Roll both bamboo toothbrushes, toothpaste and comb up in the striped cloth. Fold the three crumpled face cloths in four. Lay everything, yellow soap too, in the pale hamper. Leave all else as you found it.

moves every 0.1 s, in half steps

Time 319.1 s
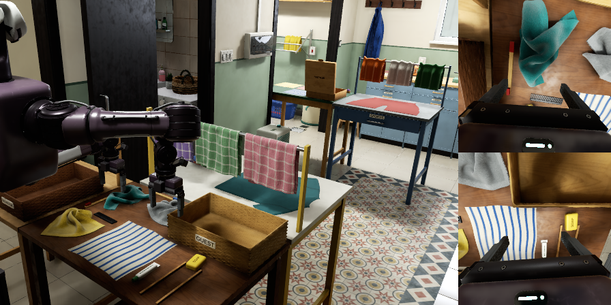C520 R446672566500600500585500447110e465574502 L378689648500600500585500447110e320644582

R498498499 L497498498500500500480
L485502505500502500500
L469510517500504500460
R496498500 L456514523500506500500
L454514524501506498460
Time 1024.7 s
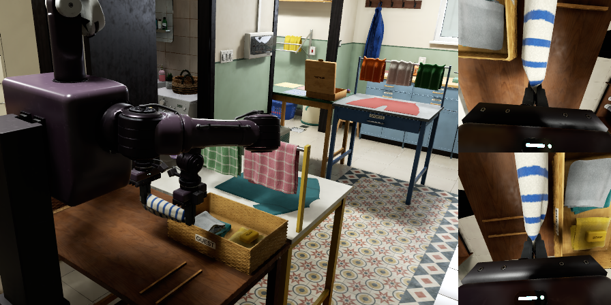C520 R468671543500600500562500578004e515576493 L426670578500600500438500422004e363576607

R528498500 L528498500e539480497
R538500502 L537498503e536484498
R537500501 L537498501e533494496
R532496498 L530496497
R528494496 L526496495
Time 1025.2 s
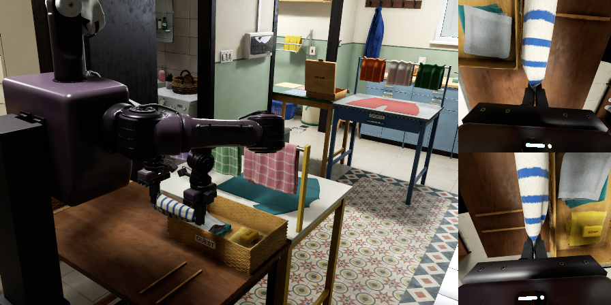C520 R477671544500600500562500578004e517575488 L435670579500600500438500422004e373573607

R528496496 L527496497
R529496498 L529496498
R531496499 L531498499
R531496499 L531498499
R532496498 L531496499
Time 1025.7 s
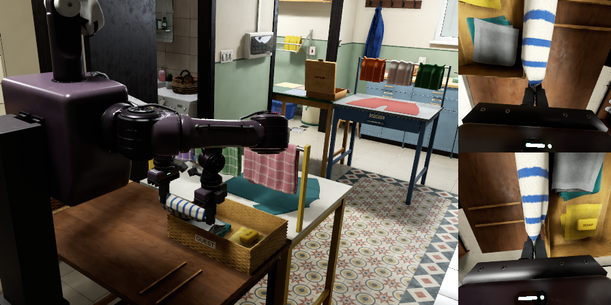C520 R486670544500600500563500578004e519574484 L443670578500600500438500422004e381573605

R530496497 L530496497
R529496498 L529496498
R529496498 L529496498
R529496498 L529496498
R529498498 L529496498
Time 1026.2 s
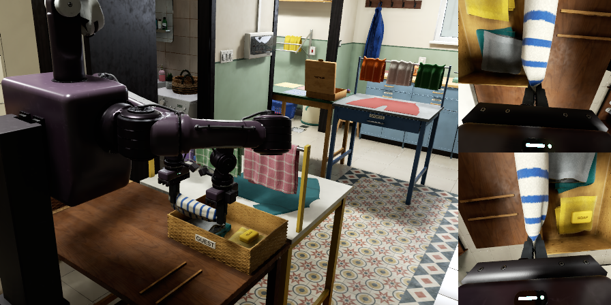C520 R494670543500600500562500578004e520573480 L452669578500600500438500422004e388574602

R531498499 L530498501
R531500499 L530502501
R531500499 L530502501
R529502498 L528500500
R529502498 L529500498e532488481
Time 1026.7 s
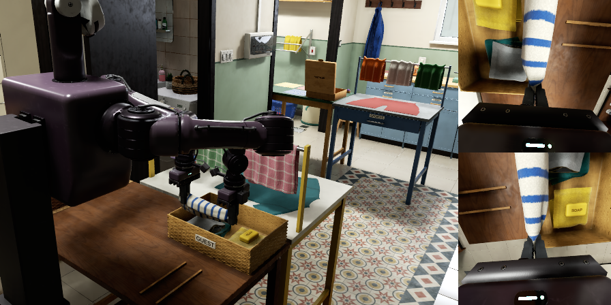C520 R504670543500600500563500578004e521573477 L462670578500600500438500422004e396574598

R529502498 L529502498e538480478
R530500501 L530500501e535488479
R530500501e499494509 L530500501
R528500500 L529502503
R530498501 L527502502
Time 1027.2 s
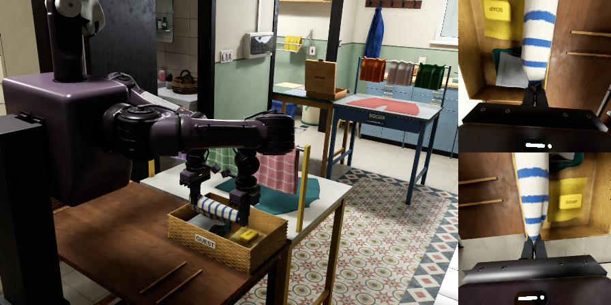C520 R513671544500600500562500578004e521571476 L471670579500600500438500422004e404572593

R529502498 L528502500
R528502500 L526500499
R516500500 L514500499
hold
R496496500 L496498500
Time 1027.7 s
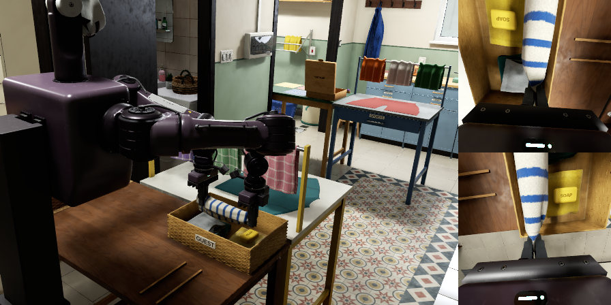C520 R519672544500600500563500578004e521572476 L477671579500600500438500422004e409573589

hold
hold
hold
L497498501
R496498500
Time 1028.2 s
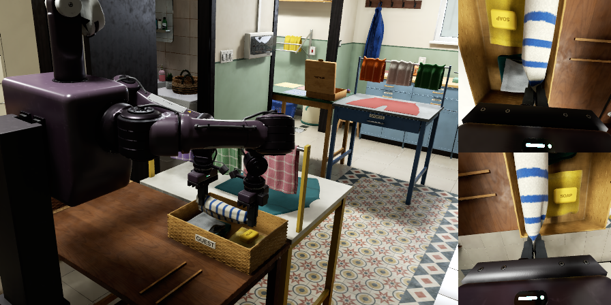C520 R519671544500600500562500578004e521572476 L477671579500600500438500422004e409573589

hold
hold
hold
L496498500
hold
R498504499 L497504501
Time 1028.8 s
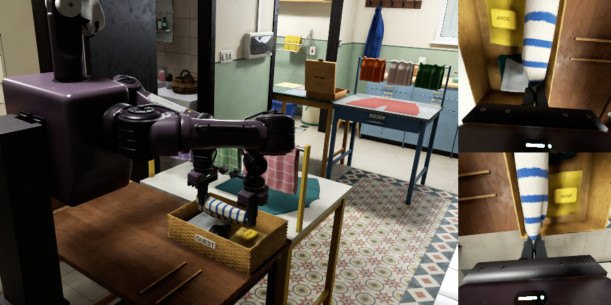C520 R518671544500600500562500578004e521572476 L477671579500600500438500422004e409573589

R500516500 L498514499
R502524501 L498522499
R501526503 L499524502
R500526500 L501522503
R500526500 L500522500
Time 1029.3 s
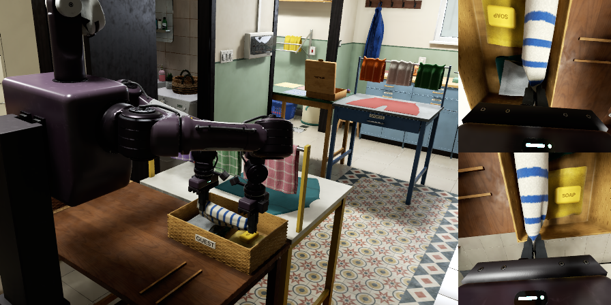C520 R519679544500600500563500578004e520575478 L477677579500600500438500422004e410576587

R500526500 L498522499
R500526500 L497522501
R501526503 L499524502
R502526501498500499500 L499524502
R500524500 L500520500
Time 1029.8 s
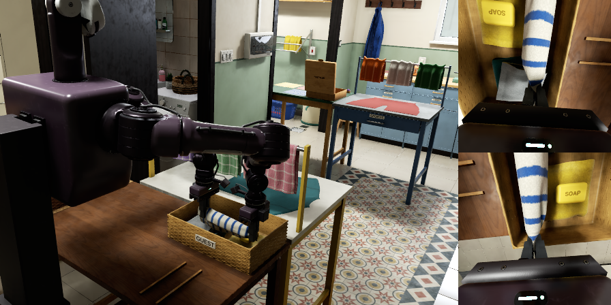C520 R520686545500600500563500578004e519579481 L478684580500600500438500422004e412581585

R497524498 L497516498
R498522496 L495514497
R496522495 L496514495
R496522495 L496514495
R498522496 L497514498
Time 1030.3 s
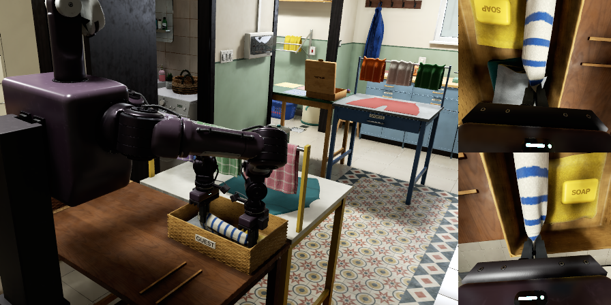C520 R520694544500600500562500578004e518582482 L478689579500600500438500422004e412584583

R497522498 L497514498
R497520498 L496514495
R496518495 L494512494
R495514493 L494510494
R494512494 L492510493
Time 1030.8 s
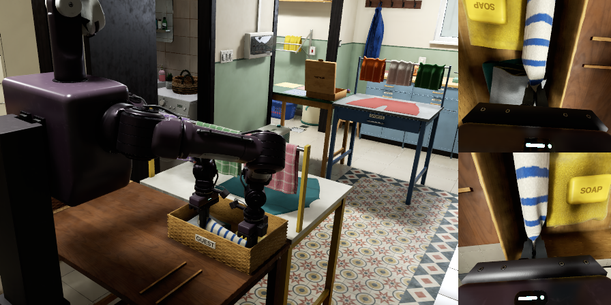C520 R520699543500600500562500578004e518586483 L478693578500600500438500422004e413586582

R494510494 L492510493
R493510492e498502508 L492510493
R493512492 L492510493
R494508494 L491506495
hold
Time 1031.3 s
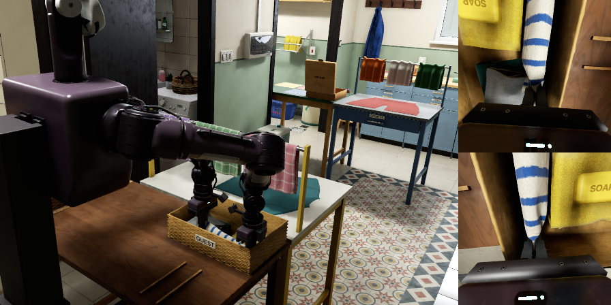C520 R519703542500600500562500578004e517586483 L477696576500600500438500422004e413588582

R497498498 L496498500
hold
hold
R497500498 L497500498
R495504497 L495504497
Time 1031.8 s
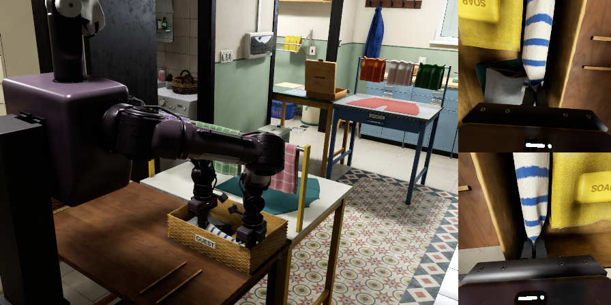C520 R519703542500600500562500578004e517587483 L477696576500600500438500422004e413588581

R494506494 L493506496
R494506494 L493508496
R494504494 L494508494
R496504495 L494508494
R496504495 L493504496
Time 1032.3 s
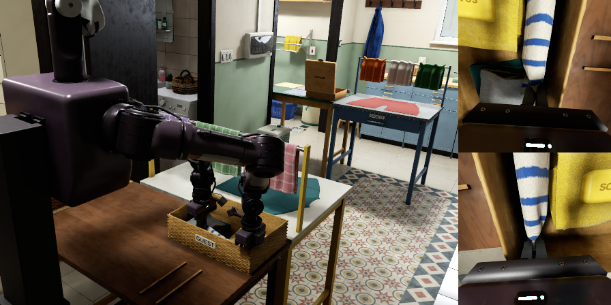C520 R518705540500600500562500578004e517588483 L476699575500600500438500422004e413590581

hold
hold
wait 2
L498500499
L498502499
R497498501502500501500 L497506498499502497500
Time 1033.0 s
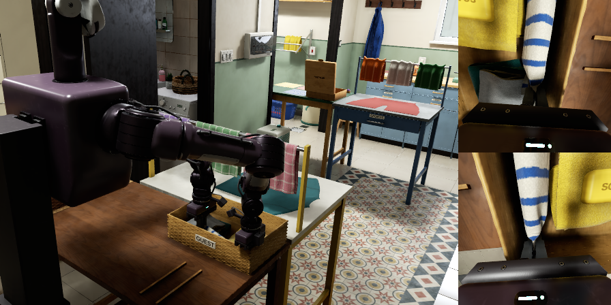C520 R518705540500600500562500578004e517588482 L476700575500600500438500422004e413591581

R497496501 L498506499
L498506499
L499506497
L499508497
L500506496
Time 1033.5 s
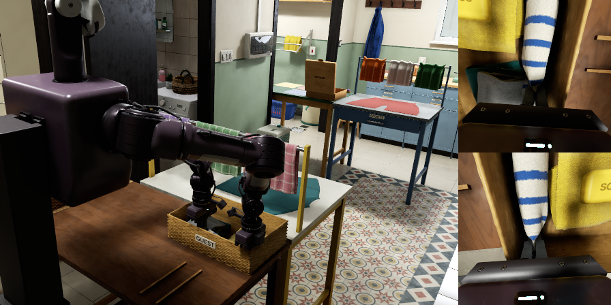C520 R518705540500600500562500578004e517588482 L476702575501600500437500422004e413592580

L501506494
L503506495
L503506495
hold
hold
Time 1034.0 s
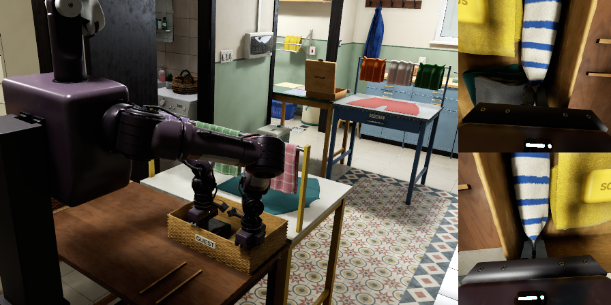C520 R518705540500600500562500578004e517588482 L478704574501600500437500422004e414594577

hold
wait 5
R496498500500500500510 L497498498500500500510
R496498500500500500505 L497498498500500500505
R497498501500500500506 L497500498500498500507
hold
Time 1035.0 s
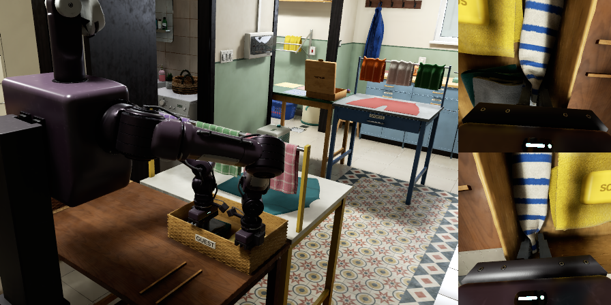C520 R517705541500600500562500578014e517588482 L478704573500600500437500422014e415594577

hold
hold
R497498498499500497509 L496498500500500500503
hold
R498498499500500500503 L496498500500500500510
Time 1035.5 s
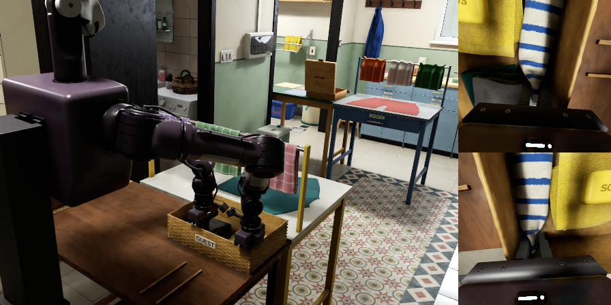C520 R517705540500600500562500578020e517588482 L478704573500600500438500422020e415594577

hold
R498498499500500500503 L497498501500500500503
hold
R497496501500500500503 L496496500500500500503
hold
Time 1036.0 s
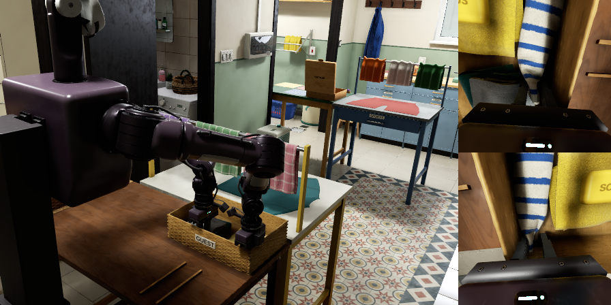C520 R518705541500600500562500578026e517588482 L478704574500600500438500422026e415594577

R497496498 L496496500
R497490498 L496490500
R498482499 L496484500
R497480501 L495480501
R496480500 L495478501
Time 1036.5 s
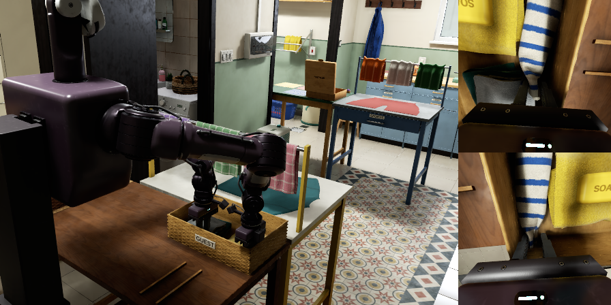C520 R517702540500600500562500578026e518586481 L478700574500600500438500422026e414592578

R497480498 L495480501e502484504
R498478499 L495480501
R498474499 L495474501
R497468501 L493468500
R496464500 L493464500
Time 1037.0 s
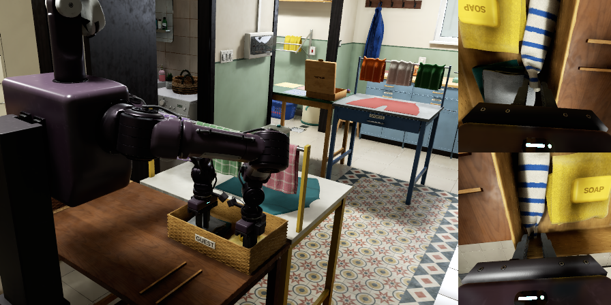C520 R517695541500600500563500578026e519583479 L477694574500600500438500422026e413587582

R498464499 L492464502
R497466498 L495464501
R497464501 L495464501
R496452502502500504500e505476496 L489456507498500496500
R493442508507500508503 L484446512493500492503
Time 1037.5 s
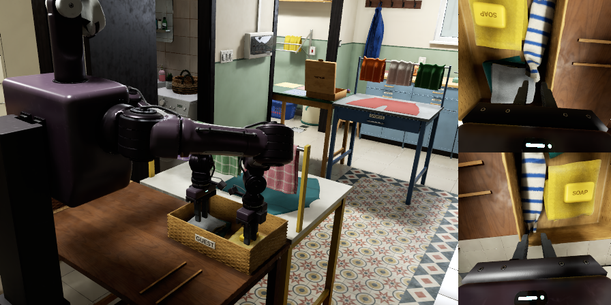C520 R517684541498600502563500578026e520578476 L475683576502600499438500422026e409581587

R492438509507500508500 L481442517492500491500
R491438508507500508505 L482442515492500491505e459468534
R492438509508500509500 L483442513492500491500e461468531
R493442508507498508500 L486446513493500492500
R495464504504500505500 L490468506496500495500
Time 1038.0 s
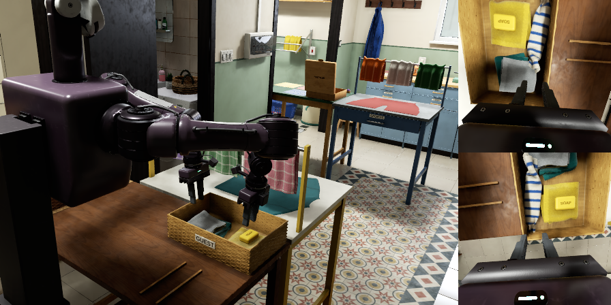C520 R516667544490599509562499578031e522572469 L472668580511599492438500422031e396572598

L495488501
R498500499499500502500
hold
hold
R487492483501500498509 L470492499501500498510
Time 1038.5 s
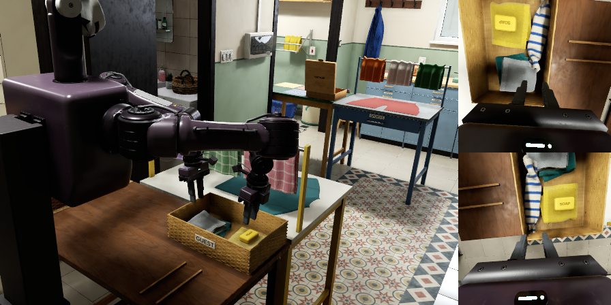C520 R516667543489599509562500578031e522571469 L471667580511599491438500422031e395572598

R477484468504500498519 L444486497503500499519
R473480463504500498500 L435482497504500498500
R474482464502500497528 L438482496502500497529
R477484464502500497500 L439484497501500498500
R479484465504500498514 L440486500503500499514
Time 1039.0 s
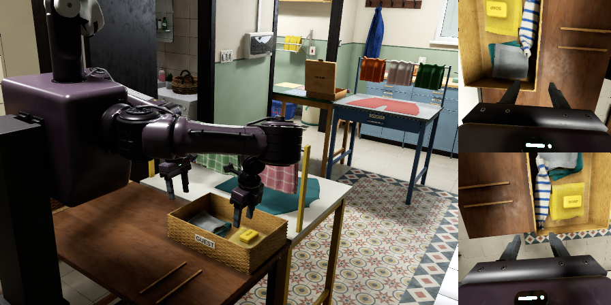C520 R510663534492599511562496578059e522570457 L456663579513599494438503422060e380570605

R477484464 L438486499503500499500
R477484464501500498510 L438484496501500498510e445484512
R474484464502500497500 L438484496502500497500
R474484464504500498510 L437484498504500498510
R477484464 L437484498
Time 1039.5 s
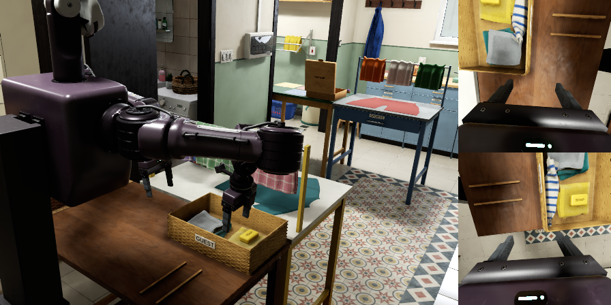C520 R504659523494599514562493578089e520570445 L438659579515599497438507422089e364566608

R477482464501500498509 L439484497503502499509
R477484464502500497500 L441484498
R476484465504500498510 L440484500501500498510
R476484465 L437484498502500497500
R478484466501500498500 L442486496504500498500
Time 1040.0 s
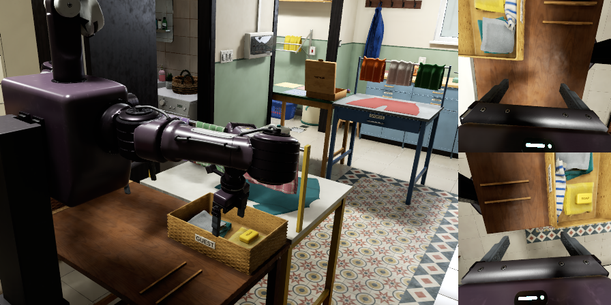C520 R498654514495599517562490578108e516570433 L421654578517598499438510422108e346565607

R487490479501500498500 L464492498
R495496493
R500500500
hold
hold
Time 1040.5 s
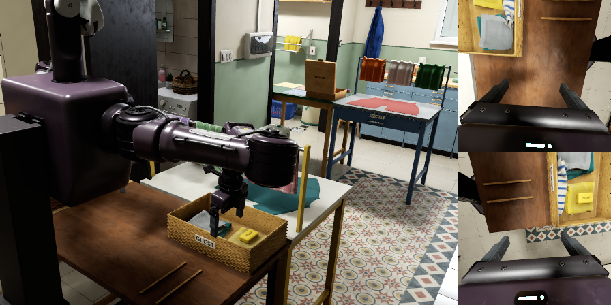C520 R497654512496598517562489578108e514570430 L419654578517599499438510422108e341565606

hold
R496498495 L495496497
R496498495
hold
L498500499
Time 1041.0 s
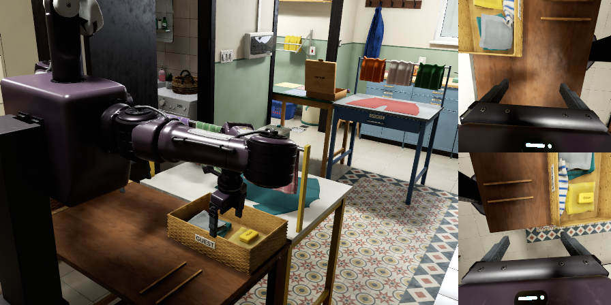C520 R497654512496598517562489578108e514570430 L418654578517598500438511422108e341565606

hold
hold
hold
hold
hold
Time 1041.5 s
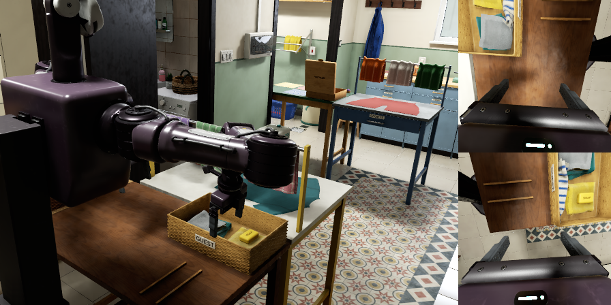C520 R497654512496598517562489578108e514570430 L418654578517598499438511422108e341565606

hold
hold
hold
hold
hold
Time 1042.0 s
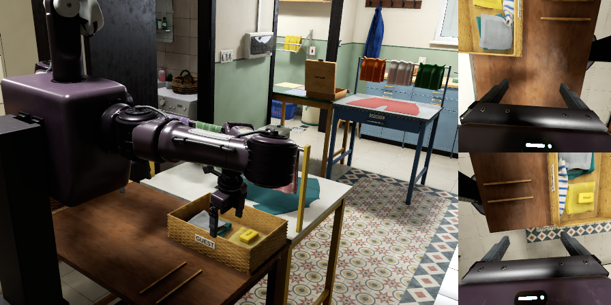C520 R497654512496598517562489578108e514570430 L418654578517598499438510422108e341565606

done
